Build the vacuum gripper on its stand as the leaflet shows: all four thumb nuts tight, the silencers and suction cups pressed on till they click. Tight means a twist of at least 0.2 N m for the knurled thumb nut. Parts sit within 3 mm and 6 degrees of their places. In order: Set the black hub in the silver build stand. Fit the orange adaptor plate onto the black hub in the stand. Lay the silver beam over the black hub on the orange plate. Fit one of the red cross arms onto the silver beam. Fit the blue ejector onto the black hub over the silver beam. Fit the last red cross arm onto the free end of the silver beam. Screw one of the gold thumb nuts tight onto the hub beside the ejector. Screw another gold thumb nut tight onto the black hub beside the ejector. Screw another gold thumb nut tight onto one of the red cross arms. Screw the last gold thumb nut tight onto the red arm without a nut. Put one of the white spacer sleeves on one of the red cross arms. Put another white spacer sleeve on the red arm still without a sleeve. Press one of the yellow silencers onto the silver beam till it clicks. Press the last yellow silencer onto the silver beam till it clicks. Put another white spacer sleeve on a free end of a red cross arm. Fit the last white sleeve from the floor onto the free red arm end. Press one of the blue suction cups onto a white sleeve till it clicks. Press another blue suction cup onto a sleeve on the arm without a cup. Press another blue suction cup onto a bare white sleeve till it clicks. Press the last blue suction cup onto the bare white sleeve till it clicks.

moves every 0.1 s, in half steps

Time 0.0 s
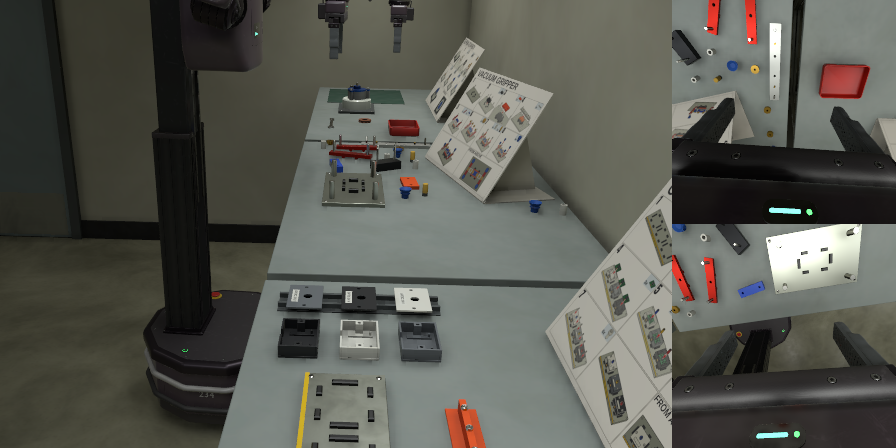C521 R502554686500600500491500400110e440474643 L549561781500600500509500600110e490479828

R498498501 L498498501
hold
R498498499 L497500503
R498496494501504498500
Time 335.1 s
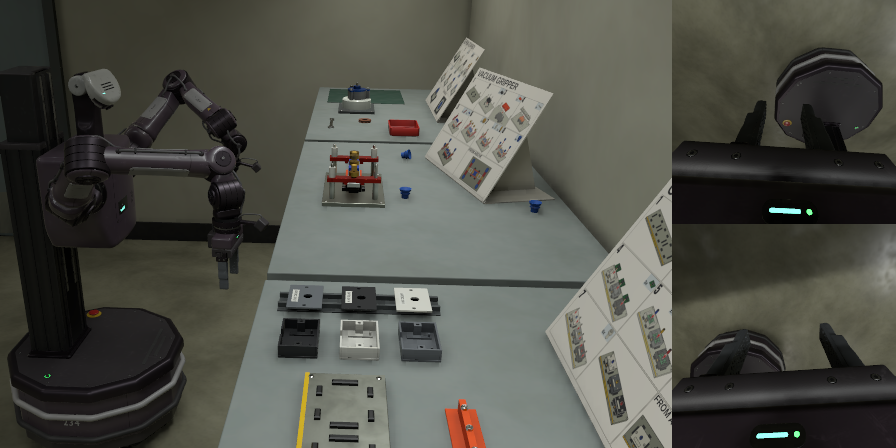C521 R439682625500600500487500401079e367602608 L411687772476597501497500400039e373599821

R500536500e503540503 L498536500e502540498
R500540500e505540503 L498540502e503542497
R498540500e502540502 L498540502e503540497
R498540500e502540502 L498540500e503540497
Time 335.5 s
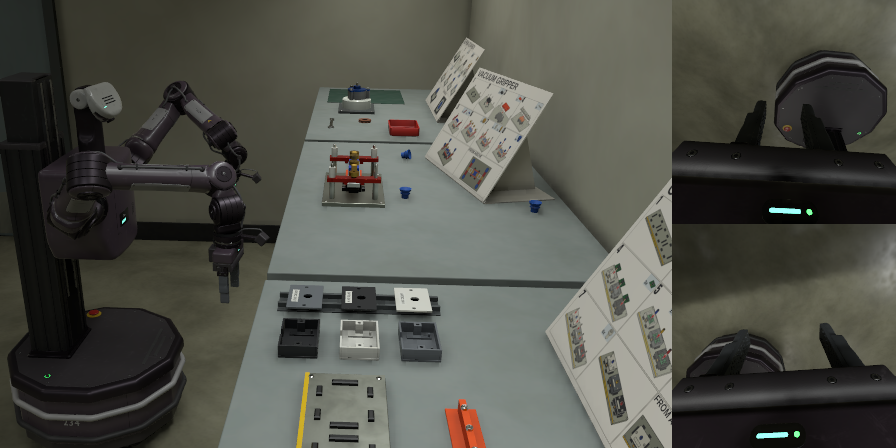C521 R439692625500600500487500401079e367611608 L411696772476597501497500400039e373608821

R498536500e502540502 L498538500e503540497
R498538500e504542501 L500540500e503540497
R498540500e504540501 L500540500e503540497
R498538500e503538503 L498538500e503540497
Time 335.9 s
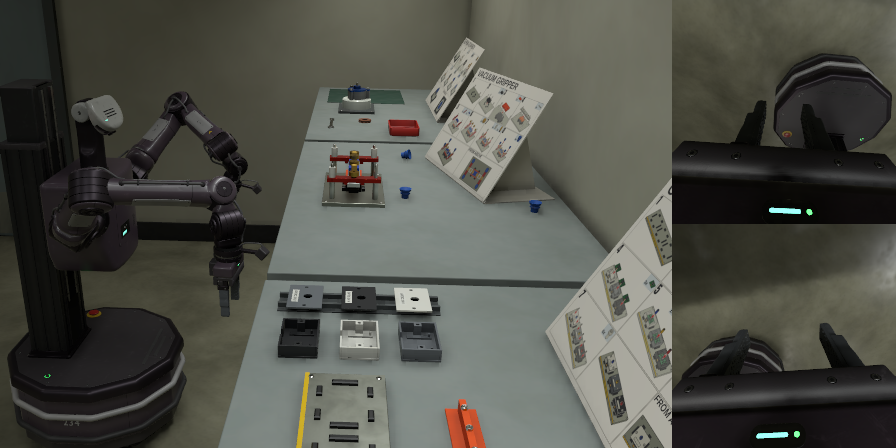C521 R439701625500600500487500401079e367620608 L411705772476597501497500400039e373617821

R498536500e503540503 L498536500e502540498
R500540500e504542501 L498540500e502542498
R500540500e504542501 L498540500e503542497
R498542500e504542501 L498542500e504542499
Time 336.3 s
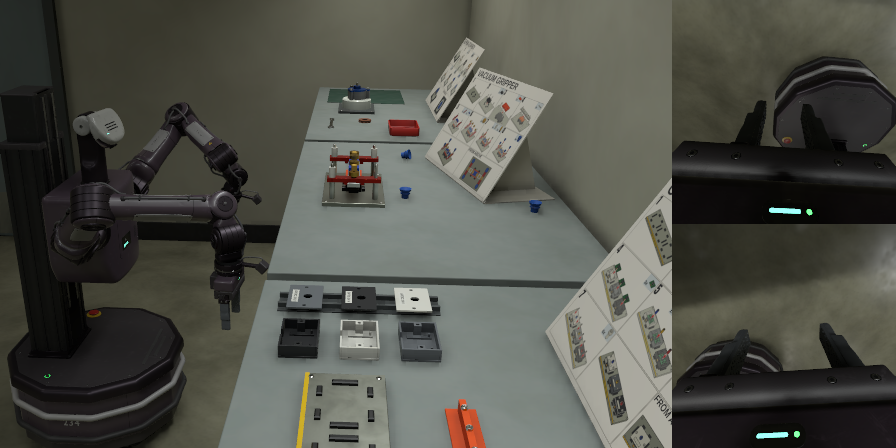C521 R439710625500600500487500401079e367629608 L410714772476597501497500400039e373626821

R498538500e502540502 L500540500e503540497
R498536500e503540503 L500538500e503540497
R498538500e502542502 L498540500e502542498
R498542500e504544501 L498542500e502542500
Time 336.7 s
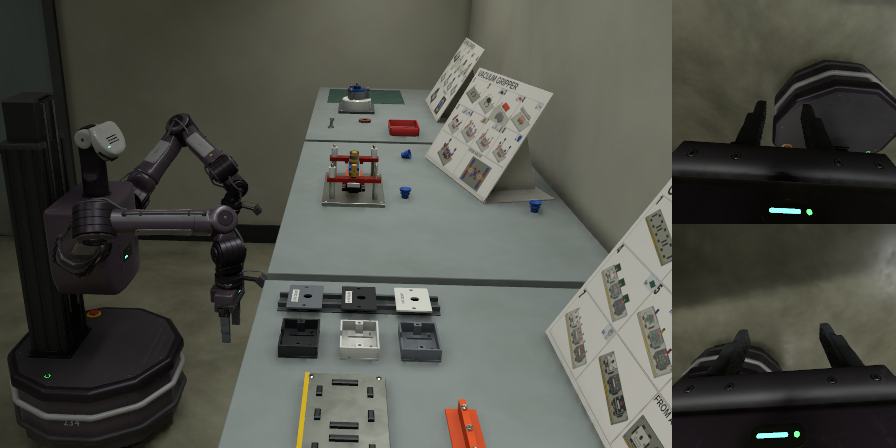C521 R439719625500600500487500401079e367638608 L410723772476597501497500400039e373635821

R500540500e504540501 L498540500e502540498
R500538500e505540503 L500540500e503540497
R498538500e502540502 L500540500e503542497
R498540500e502542502 L498540500e502542500
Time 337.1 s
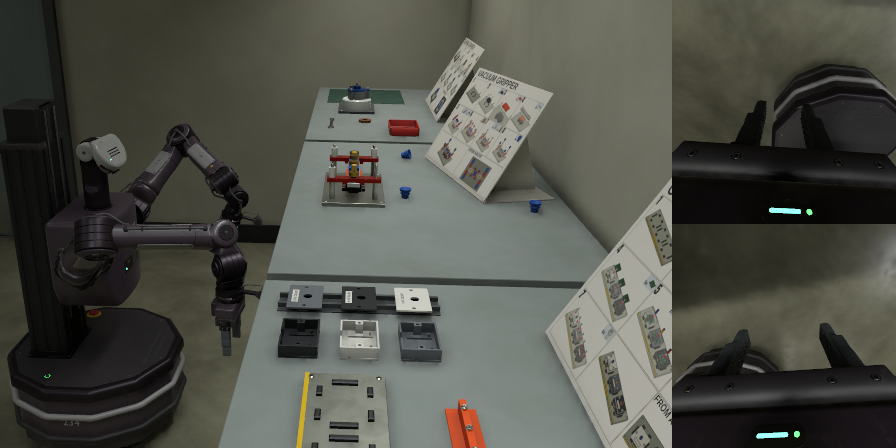C521 R439728625500600500487500401079e367647608 L411732772476597501497500400039e373644821

R498538500e502540502 L498538500e502540500
R498536500e502540502 L498536500e502538498
R500538500e504540501 L500538500e502540498
R500542500e504542501 L500542500e504542499
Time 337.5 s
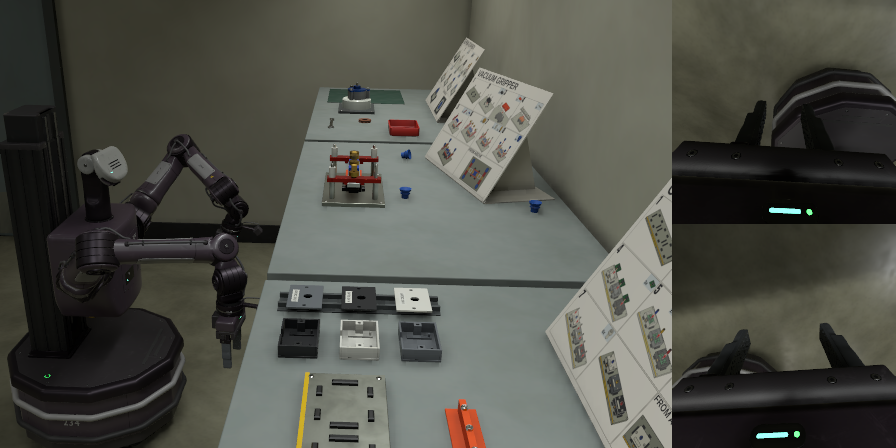C521 R439737625500600500487500401079e367656608 L411741772476597501497500400039e373653821

R498540502e502540502 L500540500e502540500
R498538500e502540502 L498538500e502540500
R500536500e502540502 L498538500e502540500
R500536500e502540502 L498538500e502540498
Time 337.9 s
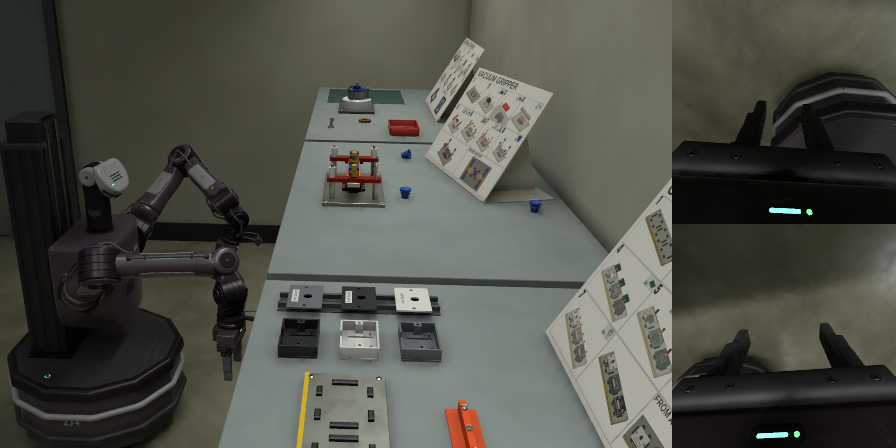C521 R439746625500600500487500401079e367665608 L410750772476597501497500400039e373662821

R498532500e503538503 L500532500e499538496
R498526500e501534506 L500526500e497534497
R500518500e503524503 L500520500e500524498
R500512500e502514502 L498512500e502514498
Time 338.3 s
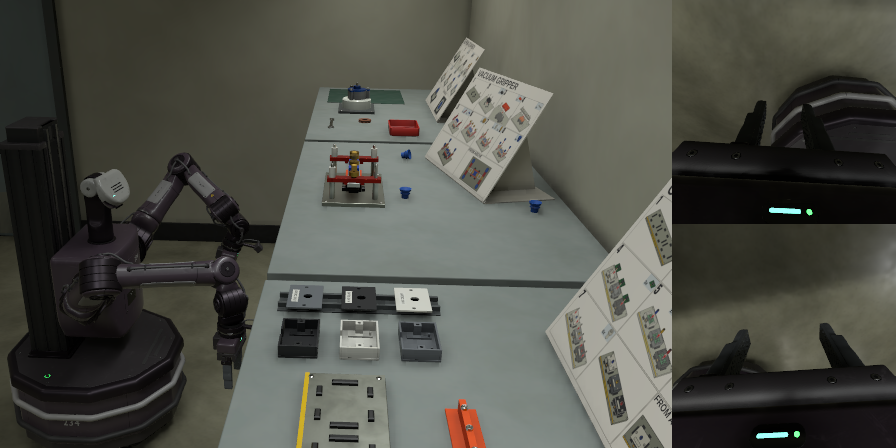C521 R439751625500600500487500401079e366672608 L411755772476597501497500400039e372669820

hold
L500502500
hold
hold
hold
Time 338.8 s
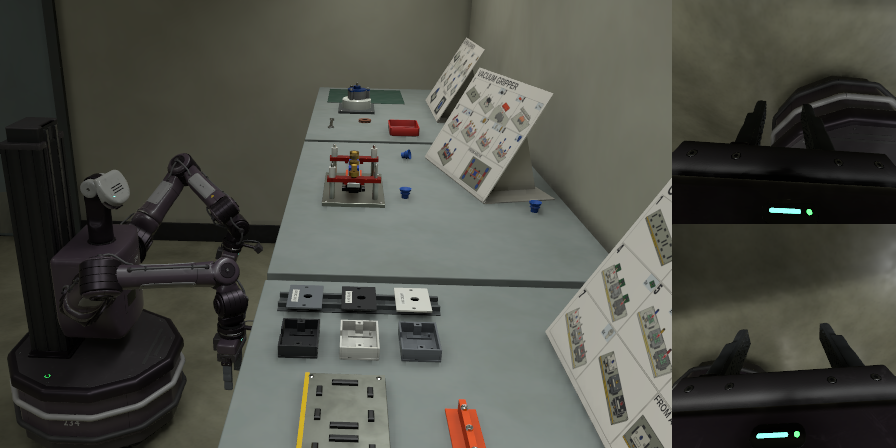C521 R439752625500600500487500401079e367673608 L411756772476597501497500400039e372670820

L509520504500484500500
L522540508500466500500
L533560509500450500500
L541572512500438500500
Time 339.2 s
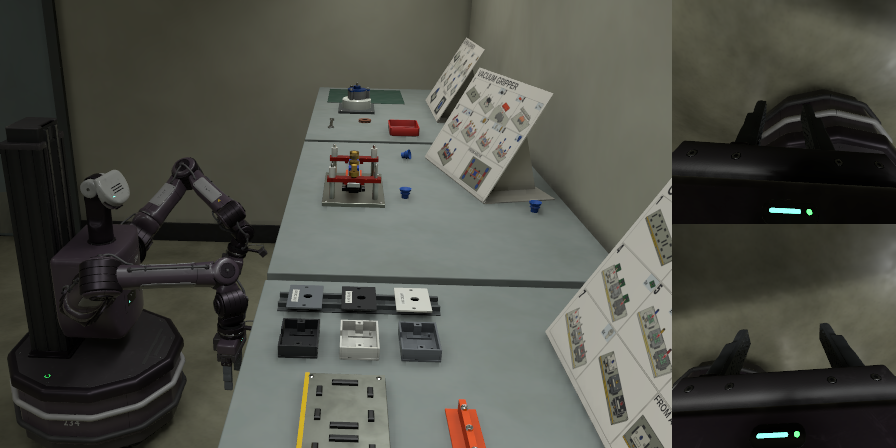C521 R439752625500600500487500401079e367673608 L415764773476597495520500402039e376675823

L546580515500432498500
L548580514500430498500e520566526
L548580512502430498500e518576529
L548582514503430495500e515574523
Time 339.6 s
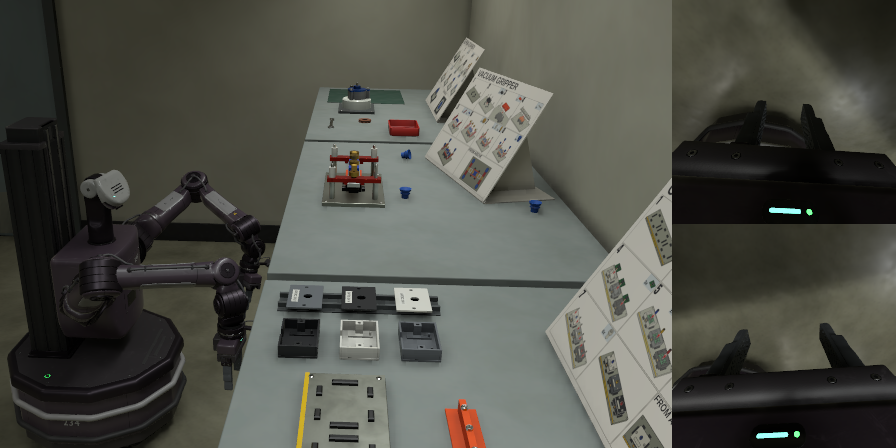C521 R439752625500600500487500401079e366673608 L426782776482597484567500426039e380690829

L550582516505430495500e514570517
L550582516505430495500e515568511
L548582516509430494500e515560505
L547580519511430496500
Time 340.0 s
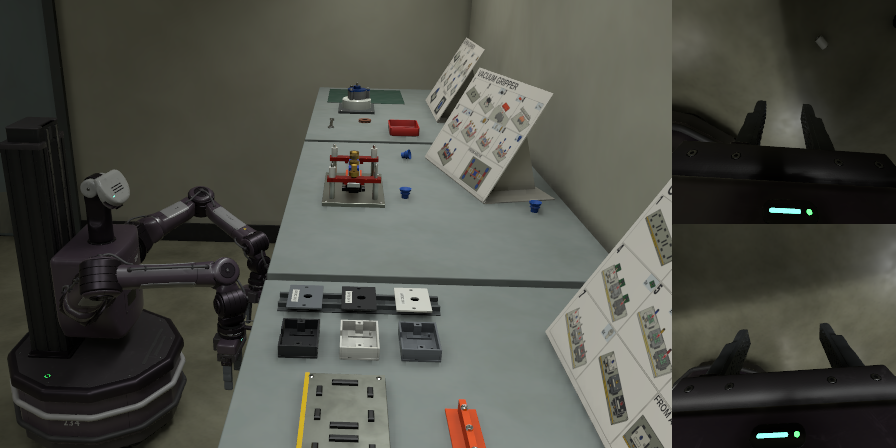C521 R439752625500600500487500401079e366673608 L436801780494598483596501471039e384704831

L547580519514430497500
L545580517514432497500
L542578515514436499500
L538572516515438503500
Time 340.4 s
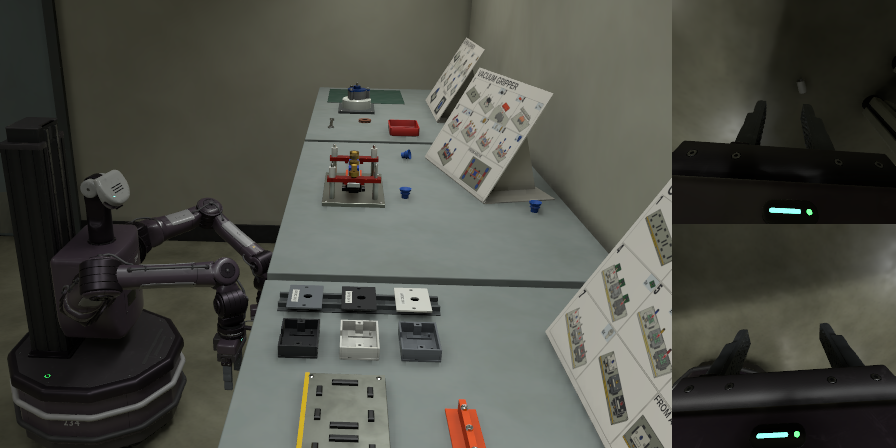C521 R439752625500600500487500401079e366673608 L446819784501600492597501523039e391713826

L529556512513452503500
L520538508509466502500e527518465
L511518504504482501500e516508478
L504504501
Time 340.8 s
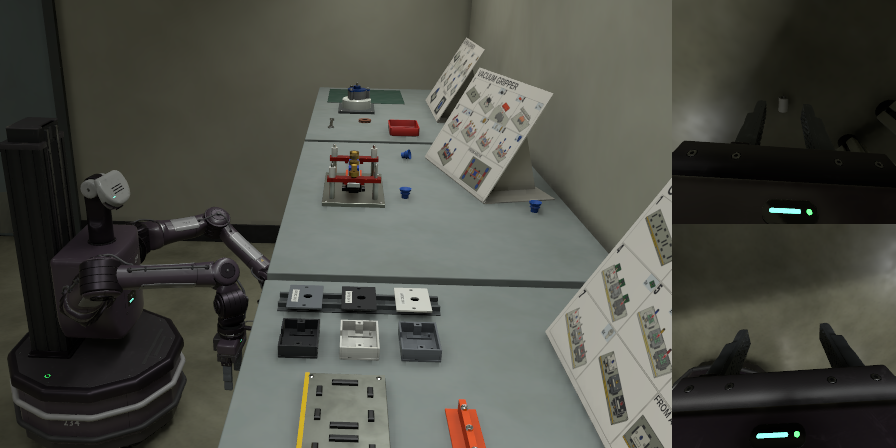C521 R439752625500600500487500401079e366673608 L451828786499600499587501549039e398718819

hold
R498500500
hold
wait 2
L502496500
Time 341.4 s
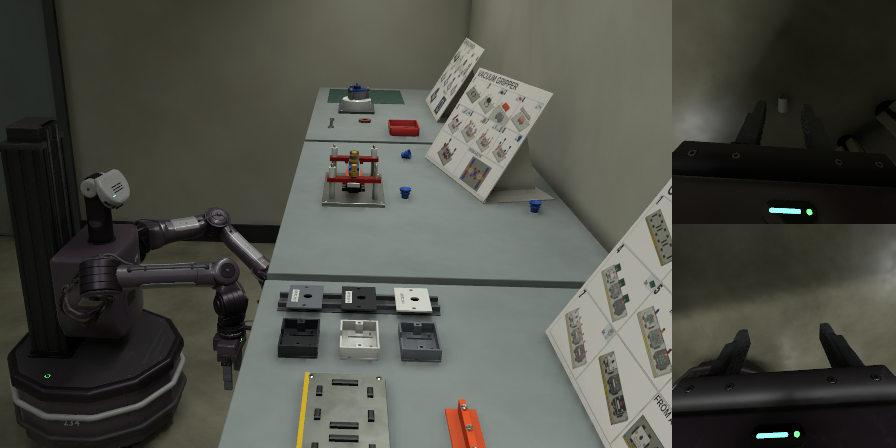C521 R439752625500600500487500401079e366673608 L451828786500600500587500548039e398718819

hold
hold
hold
L501506496488500492500
L502512491477498487500
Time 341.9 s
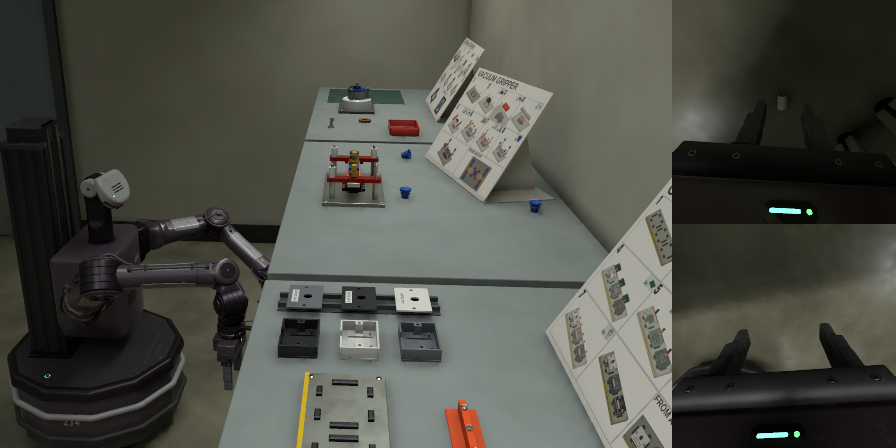C521 R439752625500600500487500401079e366673608 L452829786502600496588500548039e396719820

L502514491472498484500
L506512490470498482497
L504514491467498480500
L504514491467498480500
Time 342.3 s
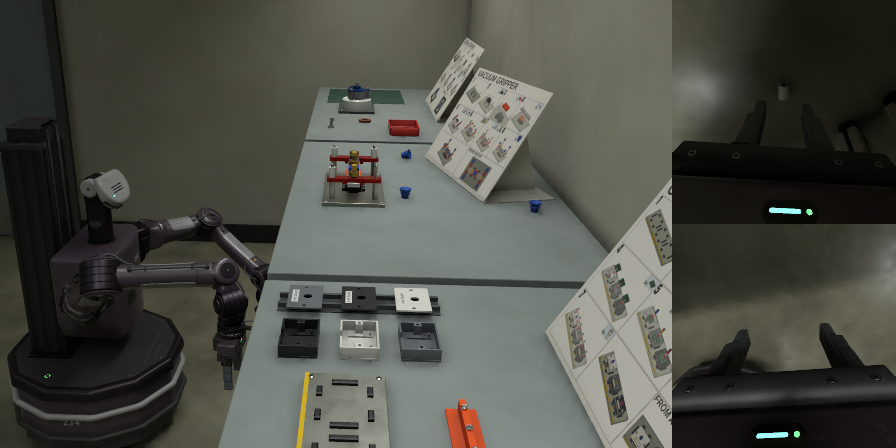C521 R439752625500600500487500401079e366673608 L452832784515595474587500550039e387723830

L504512491467498480500
L504512491467496480496
L504512491469496480500
L504510491469498480500
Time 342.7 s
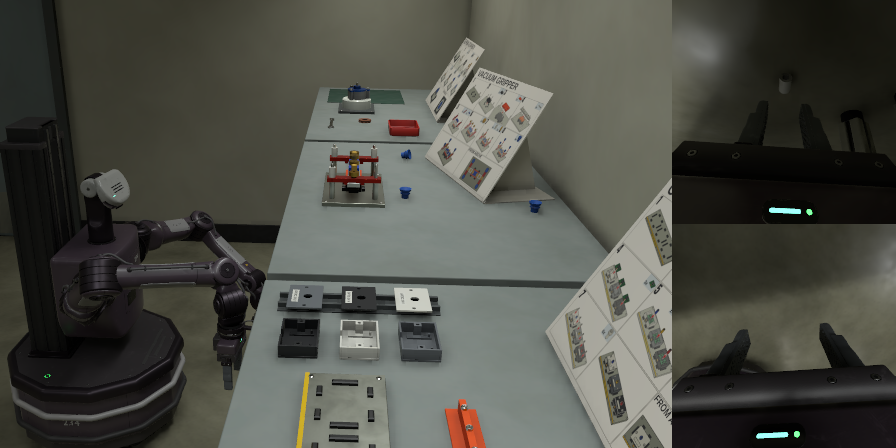C521 R439752625500600500487500401079e366673608 L454835781529583453585500552035e378728835

L503508493472498484500
L503506495477498487500
L502502498486500491500
hold
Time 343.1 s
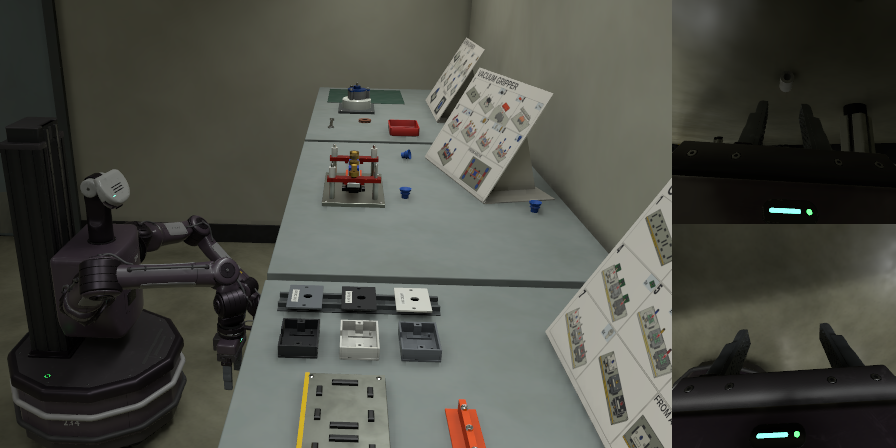C521 R439752625500600500487500401079e366673608 L454837780537571440585500552035e375733836

hold
hold
L500518498500500500497
L500534498
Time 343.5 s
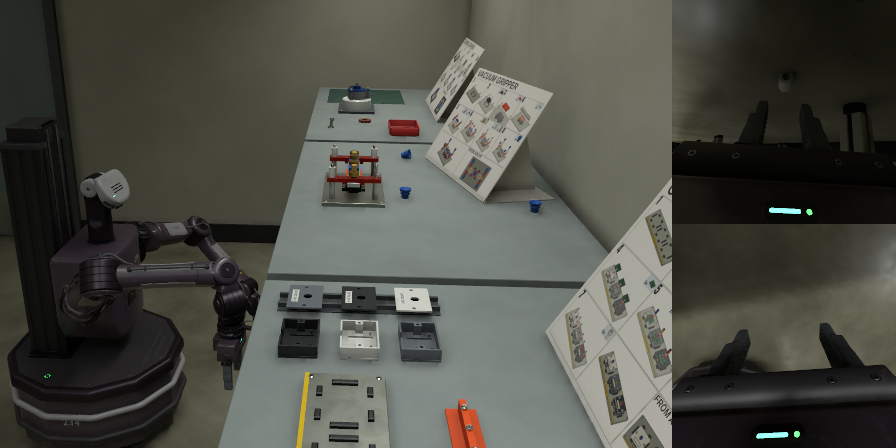C521 R439752625500600500487500401079e366673608 L454838780537571440585500552035e376734835

L500534498
L500524498
L500518500e514508489
L500514500
